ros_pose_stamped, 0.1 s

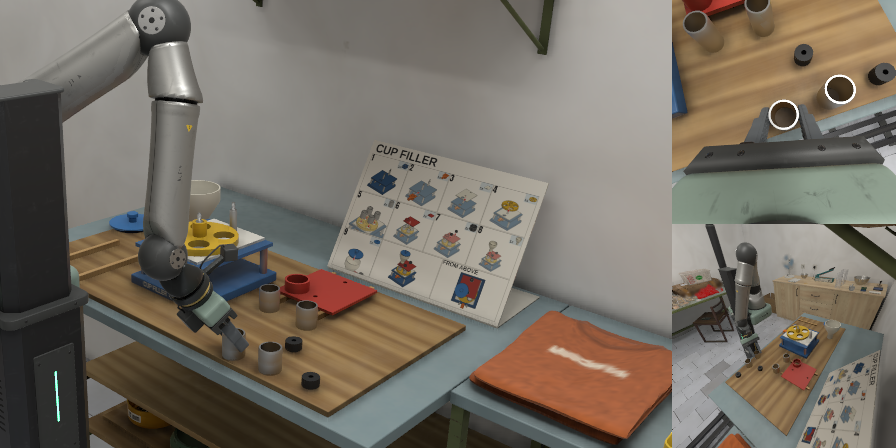R -278 -291 847, -14 -57 -81, -97 25 0, 40. Base. Camera -1266 688 1590, 58 -73 -35, -77 -64 5
pose: {position: {x: -0.2780, y: -0.2907, z: 0.8466}, orientation: {x: 0.584, y: -0.751, z: 0.189, w: 0.243}}
gripper: {position: 0.0401}
base: {forward: 0.0000, left: 0.0000, turn_left: 0.000}

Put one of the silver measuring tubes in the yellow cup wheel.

pose: {position: {x: -0.2780, y: -0.2907, z: 0.8586}, orientation: {x: 0.583, y: -0.751, z: 0.189, w: 0.243}}
gripper: {position: 0.0000}
base: {forward: -0.0002, left: 0.0000, turn_left: 0.000}
